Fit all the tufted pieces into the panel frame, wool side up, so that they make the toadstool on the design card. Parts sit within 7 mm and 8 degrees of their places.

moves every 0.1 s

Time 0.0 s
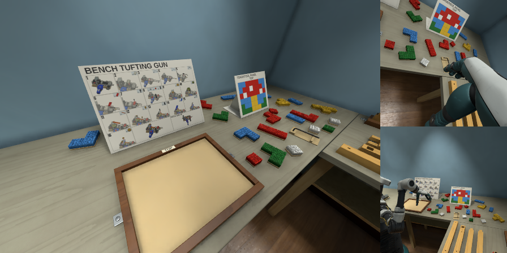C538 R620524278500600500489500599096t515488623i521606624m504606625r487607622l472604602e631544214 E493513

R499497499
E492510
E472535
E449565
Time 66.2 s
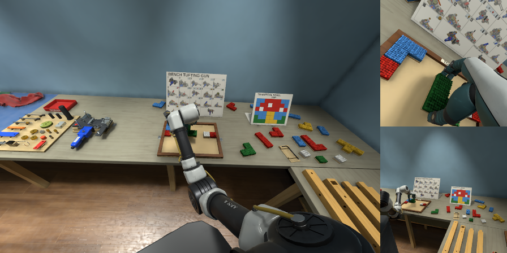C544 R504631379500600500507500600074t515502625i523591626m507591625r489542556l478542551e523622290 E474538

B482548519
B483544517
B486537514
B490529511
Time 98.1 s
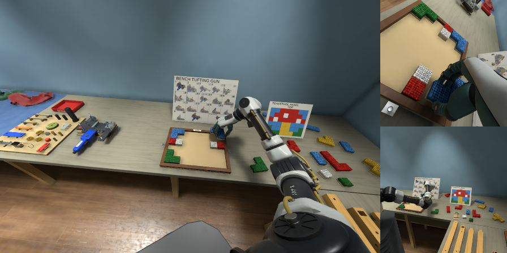C544 R553634372500600500400500507034t515522624i524571626m506571625r490543556l478542551e590599297 E474538

R501500498
hold
hold
R499502499
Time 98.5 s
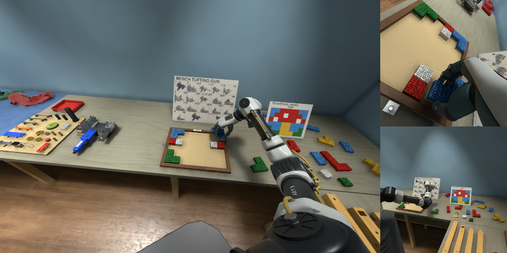C544 R553634372500600500400500507034t515522624i524571626m506571625r490543556l478542551e590599296 E474538

R499505499
R499507499500499500500
R499506499
R499506499
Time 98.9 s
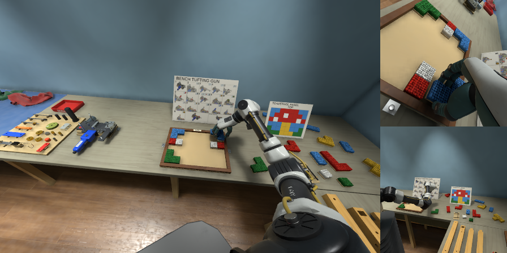C544 R553638372500600499400500507034t515522624i524571626m506571625r490543556l478542551e589601296 E474538

R500505498
R500504497
R499503497
R499503498
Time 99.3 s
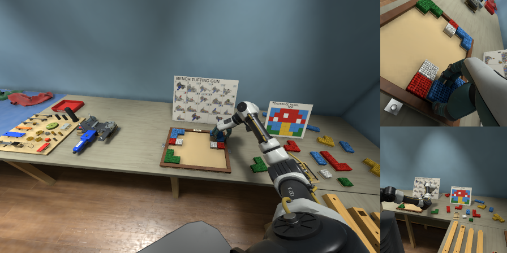C544 R553641372500600499400500506034t515522624i524571626m506571625r490543556l478542551e588602296 E474538

R500503498
R501504499
R502504500
R501503500
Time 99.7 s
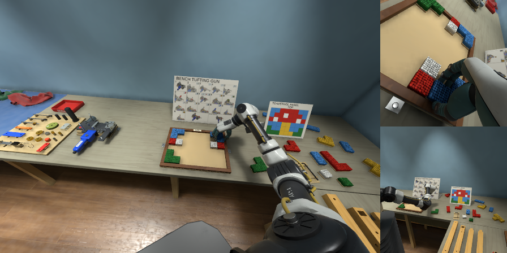C544 R553643372500600499400500507034t515522624i524571626m506571625r490543556l478542551e588602295 E474538

Rt501512498i499494499m500494498
R500500498t500504499i500498499m500498499
Rt500499500i500501500m500501500
Rt500497500i500503500m500503500
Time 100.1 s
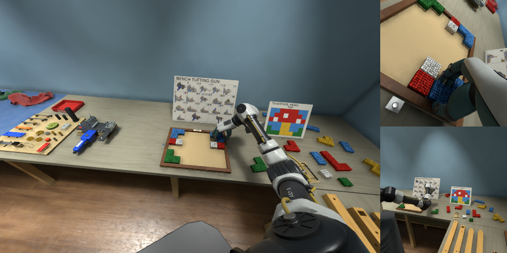C544 R553643372500600500400500507036t515521624i524572625m506572626r490543556l478542551e588603296 E474538

Rt500494500i500505500m500505500
Rt500493500i500506500m500506500r500498504l501498502
Rt500492501m500504500r500499504l500499503
Rt500493501i500502500r500498507l500498506
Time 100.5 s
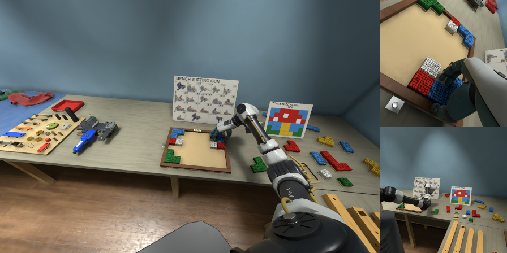C544 R553643372500600500400500507046t515517624i524578626m506578626r490542559l478540554e588603296 E474538

Rr500500504
Rt499494500i500499500r500500503l500500503
Rr500500502l501500502
Rr500500502
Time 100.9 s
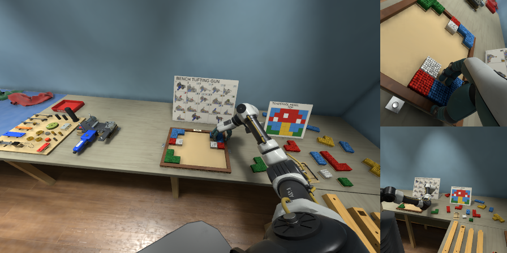C544 R553643372500600500400500507050t515513624i524578626m506578626r490541564l479539559e588603296 E474538

Rr500500502
R500499499t500498500l500500501
R500494499r500499501
R500488498i500501500r500499501
R500481498t500501500
